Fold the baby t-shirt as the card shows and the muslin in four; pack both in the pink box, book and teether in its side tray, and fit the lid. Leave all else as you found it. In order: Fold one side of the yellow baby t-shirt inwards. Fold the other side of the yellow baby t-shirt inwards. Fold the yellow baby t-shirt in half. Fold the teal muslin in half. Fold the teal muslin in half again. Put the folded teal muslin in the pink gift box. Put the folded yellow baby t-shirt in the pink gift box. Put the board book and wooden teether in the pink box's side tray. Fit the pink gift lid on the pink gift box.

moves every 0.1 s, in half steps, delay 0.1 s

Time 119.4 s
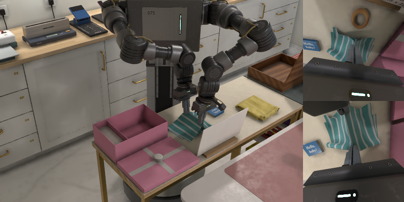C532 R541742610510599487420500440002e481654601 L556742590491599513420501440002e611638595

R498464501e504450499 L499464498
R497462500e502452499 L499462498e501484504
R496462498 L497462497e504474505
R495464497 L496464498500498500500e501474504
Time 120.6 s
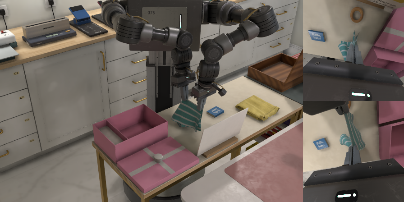C532 R539723608510599488420501440002e478633600 L554723589491599513421501439002e612625597

hold
hold
hold
hold
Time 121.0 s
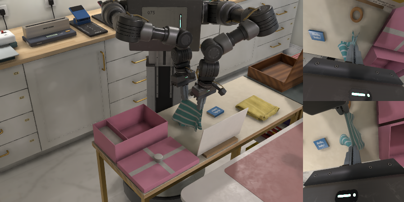C532 R539722608510599488420501440002e478632600 L554723588491599513421501439002e611624597

hold
hold
hold
hold
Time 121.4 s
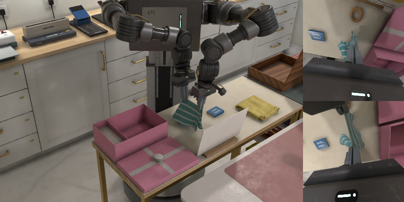C532 R539723608510599488420501440002e478633600 L554723589491599513421501439002e611624597

hold
hold
hold
hold
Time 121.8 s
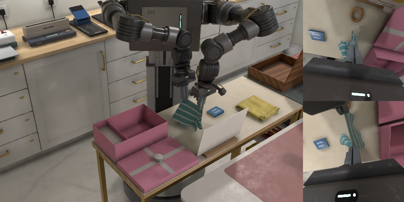C532 R539723608510599488420501440002e478633600 L554723589491599513421501439002e611624597

R500500500500498500532
hold
hold
hold
hold
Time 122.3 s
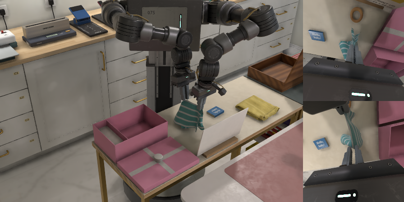C532 R539723608510599488421501439018e478633600 L554723588491599513421501439002e611624597

hold
hold
hold
R497498503 L498496501
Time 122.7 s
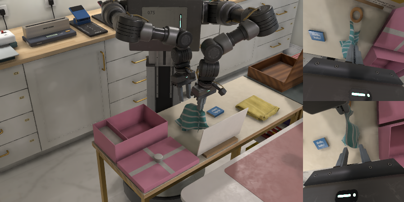C532 R539723608510599488421501439034e478633600 L554723588491599513421501439002e611624597

R493494504498498501500 L500490503500498500500
R487490506498496501500 L500484506499496498500
R481488508498492501500 L499478508499496498500
R475484511500490503500 L496472511497494497500
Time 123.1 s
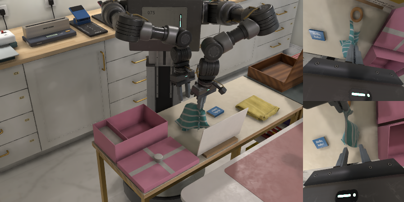C532 R537722608510599487422500438034e477632600 L554721589491599512422501438002e612623598

R471482512500488503500 L495466512499492496500
R466480513500488503500 L493462516499492496500
R462480514498486501500 L490458519497490497500
R458480512500484503500e467470499 L486456520497486497500
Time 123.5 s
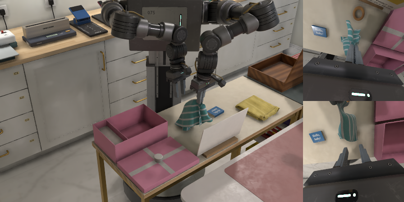C532 R532718611509599488427498432034e473628599 L553715591493599510425501434002e611619599

R454480511500484503500e470458505 L483456523499484496500
R452482509501484504500e468454506 L480458525499482496500
R451484508501484504500 L477458528499482496500
R450484506501482504500 L475460529499482496500
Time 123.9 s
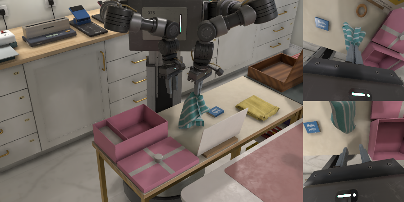C532 R523714613509599488435497424034e466621600 L550706596494600508432502426002e609612600

R447486503503482503500 L474460531497482497500
R446486502504484505500 L472464532497482497500e474464509
R448488500502484506500 L471466530497482497500e471464509
R448488500501484504500 L471470530500482497500e467468507
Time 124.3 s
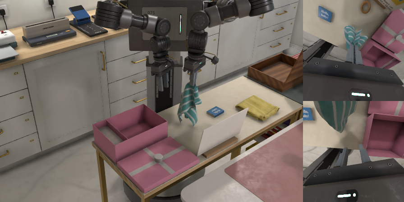C532 R513711614508599491444496417034e456618600 L545698602496600505442502418002e605605602

R449492499501484504500 L474472531500482497500e468472506
R449494499503484503500 L472474529497482497500e468476506
R451498498503484503500 L469476529497484497500e466478506
R452498496501484504500 L469480529497484497500e464476507
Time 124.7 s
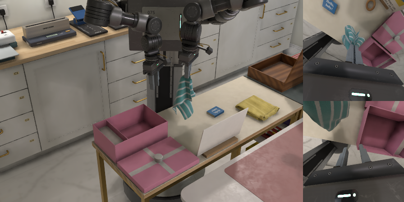C532 R502710614506600492454496411034e446616600 L539692608497600504453502412002e598599604

R452498496501482504500 L467480529499482498500
R455498497503484503500 L469482529499482498500
R461500497503484503500 L471484525499484498500
R465502496503486503500 L474488519499486498500
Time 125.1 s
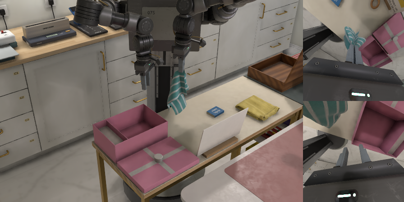C532 R492709613504600494465496406034e436616602 L533688614499600502464501407002e591595605

R470500496500488503500 L477492517499488498500
R476500497500492503500 L482494516499490498500
R482500497501494502500 L485496513499494498500
R487500498501496502500 L489496509500496500500
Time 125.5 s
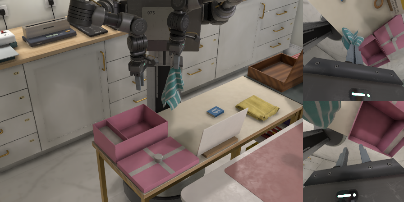C532 R486709613503600495473496404034e430616603 L528686617500600500473500404002e584592606

L495498504
hold
hold
hold
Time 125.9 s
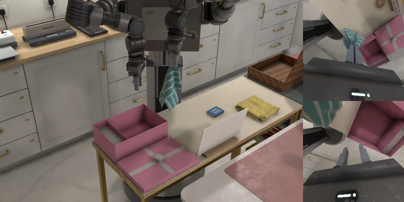C532 R484709612503600496475497403034e428616603 L526686619500600500474500403002e583592606

hold
hold
hold
hold
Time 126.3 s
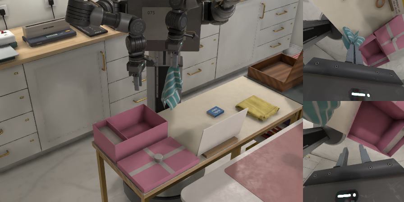C532 R485709612503600496475497403034e428616603 L527686619500600500474500403002e583592606

hold
hold
hold
hold
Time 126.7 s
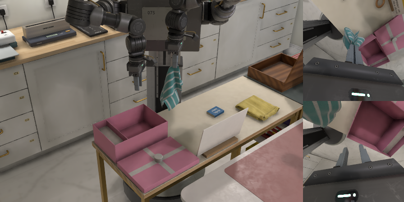C532 R485709612503600496475497403034e428616603 L527686619500600500474500403002e583592606

hold
hold
hold
hold
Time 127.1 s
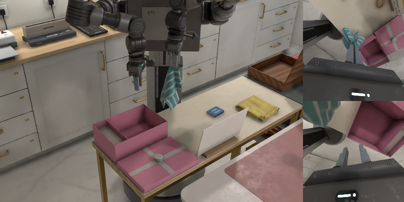C532 R485709612503600496475497403034e428616603 L527686619500600500474500403002e583592606

hold
hold
hold
hold
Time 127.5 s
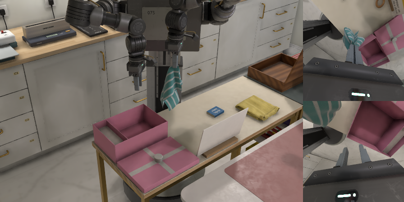C532 R485709612503600496475497403034e428616603 L527686619500600500474500403002e583592606

hold
hold
hold
hold
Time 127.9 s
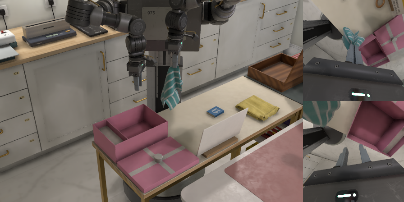C532 R485709612503600496475497403034e428616603 L527686619500600500474500403002e583592606

L503504500
R503500500 L507510499
R506502500 L511516498
R507504502 L515520495
